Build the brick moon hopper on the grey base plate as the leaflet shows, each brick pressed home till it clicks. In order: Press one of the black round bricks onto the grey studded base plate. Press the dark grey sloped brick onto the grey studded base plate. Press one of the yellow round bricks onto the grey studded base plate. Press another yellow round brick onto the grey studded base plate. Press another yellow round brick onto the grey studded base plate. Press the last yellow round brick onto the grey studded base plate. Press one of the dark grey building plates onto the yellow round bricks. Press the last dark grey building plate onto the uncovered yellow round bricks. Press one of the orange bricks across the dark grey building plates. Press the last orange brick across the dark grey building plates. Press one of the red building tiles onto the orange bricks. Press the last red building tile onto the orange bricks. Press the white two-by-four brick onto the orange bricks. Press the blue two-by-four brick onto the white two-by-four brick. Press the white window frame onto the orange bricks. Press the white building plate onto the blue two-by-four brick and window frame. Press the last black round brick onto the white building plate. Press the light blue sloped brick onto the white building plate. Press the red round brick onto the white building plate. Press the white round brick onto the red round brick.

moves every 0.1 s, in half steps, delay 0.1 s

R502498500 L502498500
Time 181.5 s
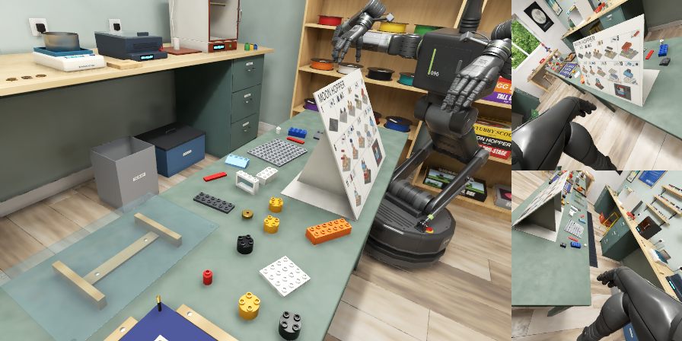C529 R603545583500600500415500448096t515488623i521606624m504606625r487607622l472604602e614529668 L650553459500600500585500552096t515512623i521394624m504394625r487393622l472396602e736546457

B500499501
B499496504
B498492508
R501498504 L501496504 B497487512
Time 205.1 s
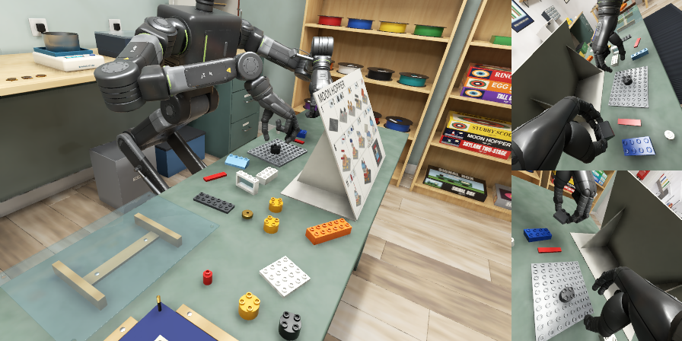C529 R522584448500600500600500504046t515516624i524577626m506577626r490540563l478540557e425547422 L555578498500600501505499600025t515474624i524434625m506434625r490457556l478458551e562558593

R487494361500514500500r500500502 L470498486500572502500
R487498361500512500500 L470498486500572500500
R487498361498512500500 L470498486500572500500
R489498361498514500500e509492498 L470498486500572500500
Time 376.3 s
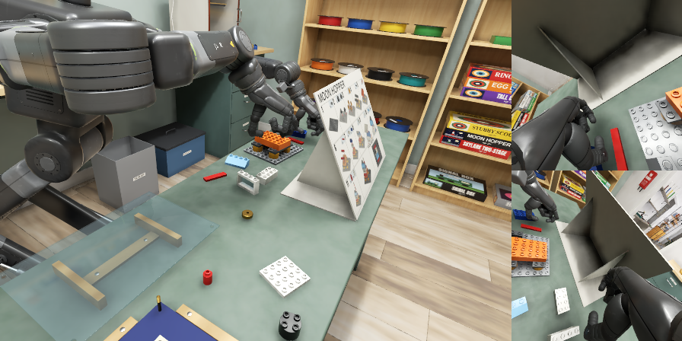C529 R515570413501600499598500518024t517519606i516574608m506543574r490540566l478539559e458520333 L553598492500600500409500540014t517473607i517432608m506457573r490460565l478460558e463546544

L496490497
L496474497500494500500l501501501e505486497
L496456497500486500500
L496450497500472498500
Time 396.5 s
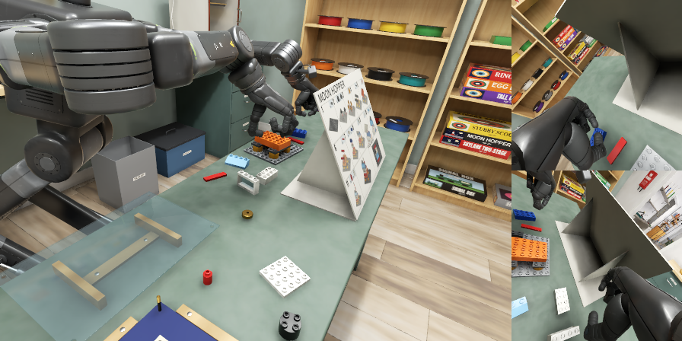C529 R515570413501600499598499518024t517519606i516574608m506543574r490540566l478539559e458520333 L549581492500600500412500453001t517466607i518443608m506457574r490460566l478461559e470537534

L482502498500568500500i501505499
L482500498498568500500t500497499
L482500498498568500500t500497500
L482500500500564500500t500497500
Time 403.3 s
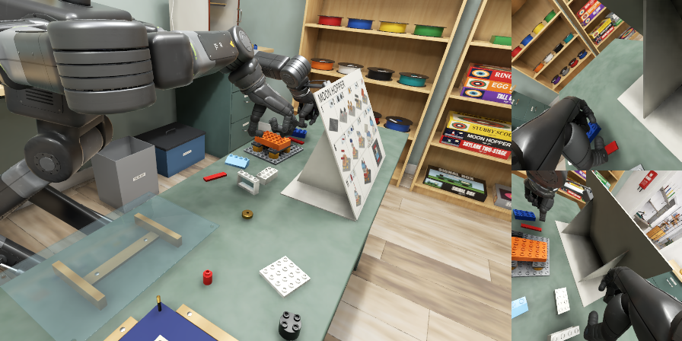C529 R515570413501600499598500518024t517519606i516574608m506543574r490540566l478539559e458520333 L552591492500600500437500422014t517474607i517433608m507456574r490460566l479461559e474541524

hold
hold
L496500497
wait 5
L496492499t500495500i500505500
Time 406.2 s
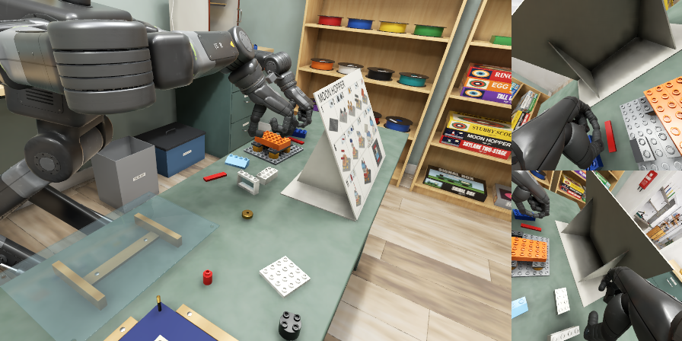C529 R515570413501600499598500518024t517519606i516574608m506543574r490540566l478539559e458520333 L544592493500600500409500541000t517460606i520449608m507456570r491460562l479461556e458542550

Lr499499499
hold
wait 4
L498512498
L500526500
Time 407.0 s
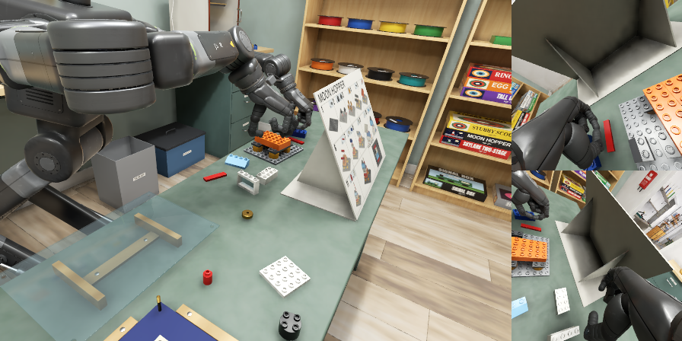C529 R515570413501600499598500518024t517519606i516574608m506543574r490540566l478539559e457520333 L544593493500600500409500541000t517460606i520449608m507456568r490459561l478460555e458543550

L498540500
L496542497
L496538497i500502499e504514493
L496528497
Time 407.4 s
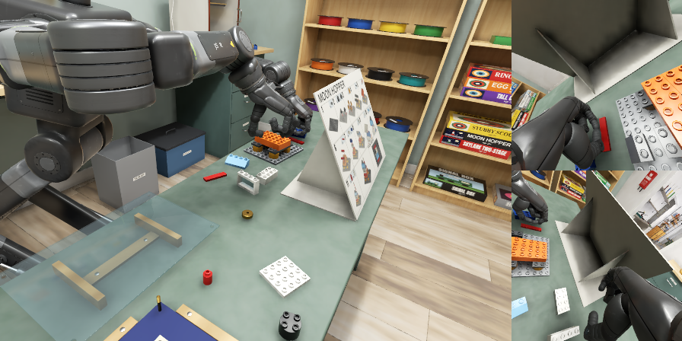C529 R515570413501600499598500518024t517519606i516574608m506543574r490540566l478539559e458520333 L544600493500600500409500541000t517460606i520449608m507456568r490459561l478460555e458546550

L496522497
L498518498
L502512498t500499499
L511510498t500497498i500502499
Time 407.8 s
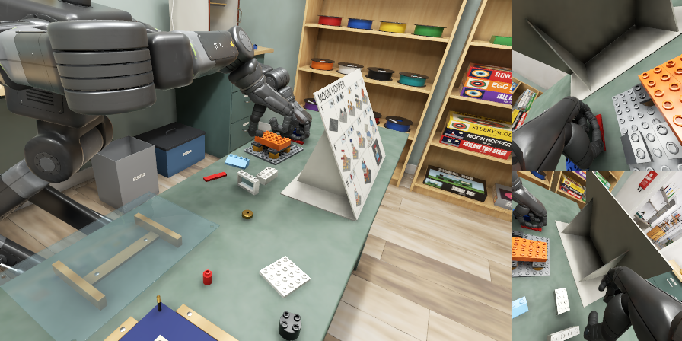C529 R515570413501600499598499518024t517519606i516574608m506543574r490540566l478539559e458520333 L544604493500600500409501541000t517461606i520450607m507456568r490459561l478460555e458547549

L527510497m500500498r500499498l501500498
L539510498t501495499i501502500m500500497
L535510499r500499497
L523508498i500503499l500499499
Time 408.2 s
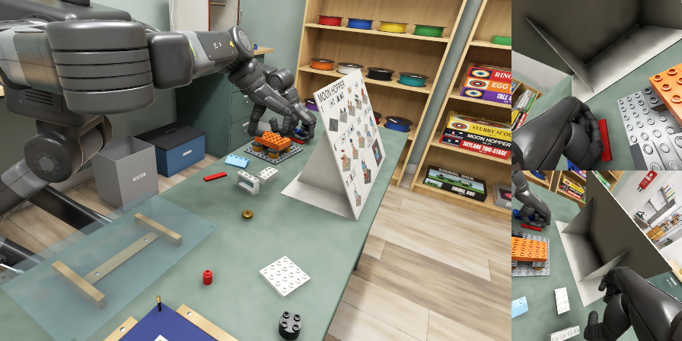C529 R515570413501600499598499518024t517519606i516574608m506543574r490540566l478539559e458520333 L549604493500600500409500541000t517461605i520450606m507456567r490458560l479459554e461548546

Lm500499499l500499499
L499496496
L496488497
L496476497i501503498
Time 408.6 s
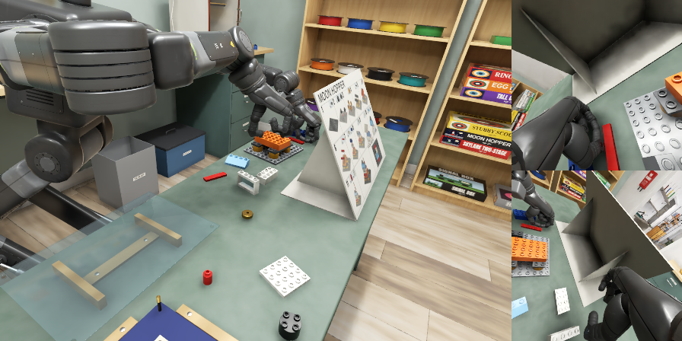C529 R515570413501600499598500518024t517519606i516574608m506543574r490540566l478539559e458520333 L553605493500600500409500541000t518460606i519450607m507455565r490458558l478459553e463548543

L496462497t500500499i500498499m500500502r500501501l501501501
L496458497t500508500i499489500r500500502l500500503
L496472497t500512500i498484500m500502508r500502507l500501504
Lt500512502i498486501m500502505
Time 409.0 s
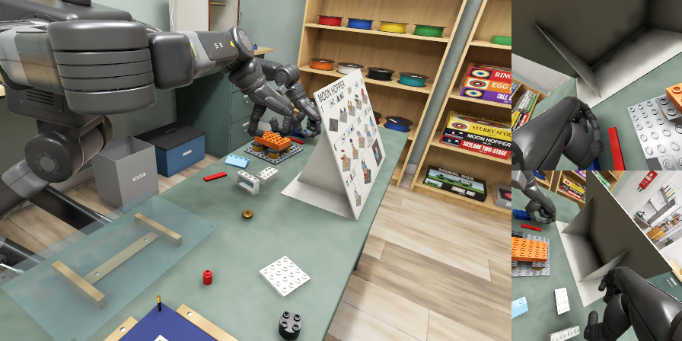C529 R515570413501600499598499518024t517519606i516574608m506543574r490540566l478539559e458520333 L553599493500600500409500541000t518462606i519446607m507455566r490458559l479459554e463546544

L496498497m499500506
Lt500503500r500500502l500500502
hold
Lm500500501r500500501
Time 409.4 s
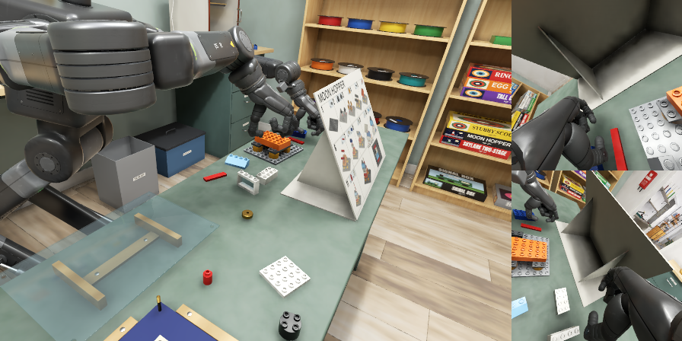C529 R515570413501600499598500518024t517519606i516574608m506543574r490540566l478539559e458520333 L553598493500600500409500541014t518473607i517432608m506456573r490460565l478460557e463545544

hold
L496494497l501501501
L496484497500498500500
L496464497500490500500e505482497
L496452499500480500500
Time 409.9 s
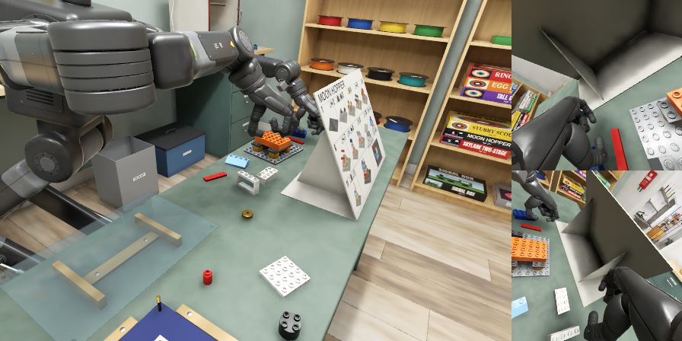C529 R515570413501600499598500518024t517519606i516574608m506543574r490540566l478539559e458520333 L553596493500600500409500541014t518474606i517432608m506456574r490460566l479460559e463545544

L496454499500464500500
L495470497500450500500
L495484497502440500500
L495494497502434500500
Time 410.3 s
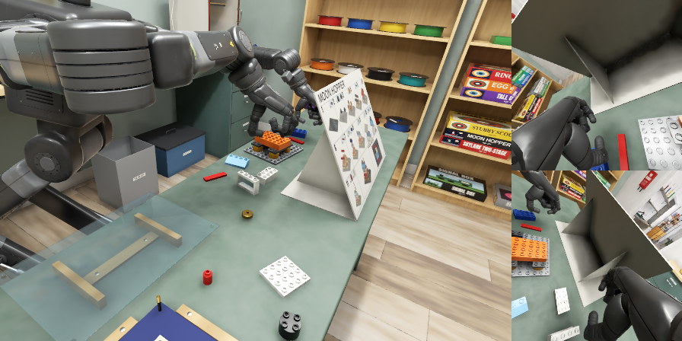C529 R515570413501600499598499518024t517519606i516574608m506543574r490540566l478539559e458520333 L553588493500600499402500519014t518474606i517432608m506456574r490460566l479461559e464540544

L496500497500432500500
L496500497500432500500e525498458
L495500497500432500500
L495500497502432500500
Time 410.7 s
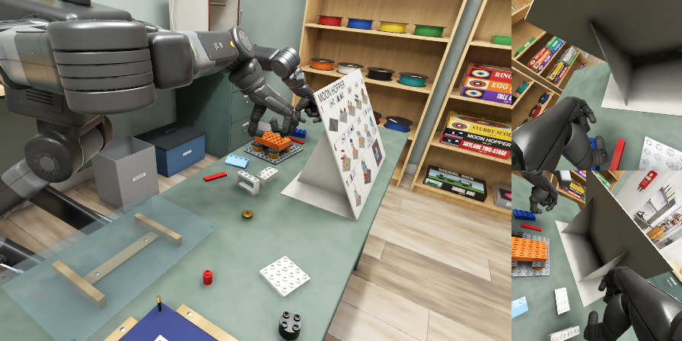C529 R515570413501600499598500518024t517519606i516574608m506543574r490540566l478539559e458520333 L552587493500600500404500473014t518474606i517432608m506456574r490460566l479461559e468539538

L495502497502434500500
L496502497500440500500
L496502497500452500500
L496506499500468500500
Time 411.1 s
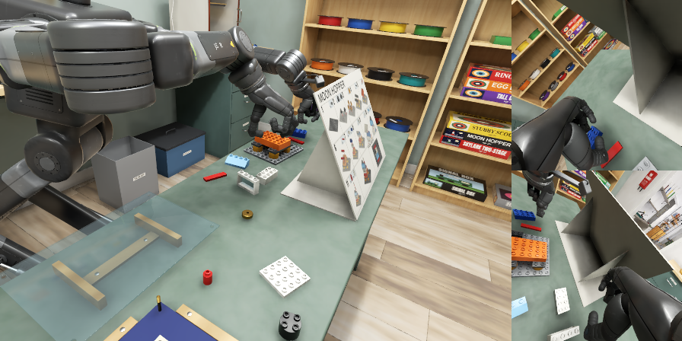C529 R515570413501600499598500518024t517519606i516574608m506543574r490540566l478539559e458520333 L552587492500600500425500433014t518474606i517432608m506456574r490460566l479461559e473539528

L496512497502482500500
L496520499e505504487
L496518497
L496512499
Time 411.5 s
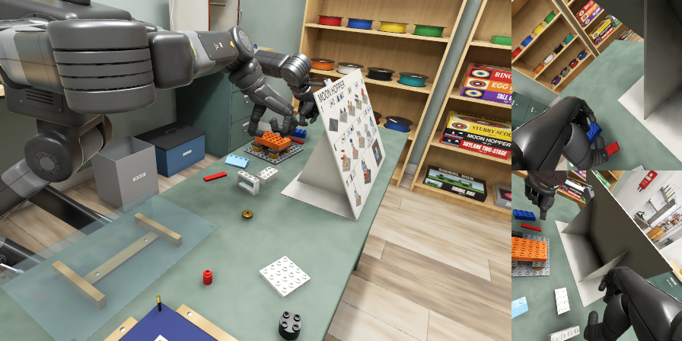C529 R515570413501600499598499518024t517519606i516574608m506543574r490540566l478539559e458520333 L552589492500600500437500422014t518474606i517432608m506456574r490460566l479461559e474540524

hold
L496504499500500500500
hold
hold
hold
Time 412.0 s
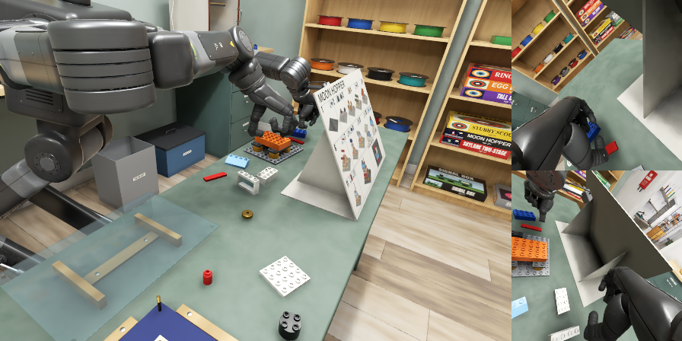C529 R515570413501600499598500518024t517519606i516574608m506543574r490540566l478539559e458520333 L552591493500600500437500422014t518474606i517432608m506456574r490460566l479461559e474541524

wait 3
L496492497t500495500i501505500
L496482497500502500500
L495464497500510500500i500505500
L492452498500520500500i500505500
L490456500500536500500t500499500i500505500
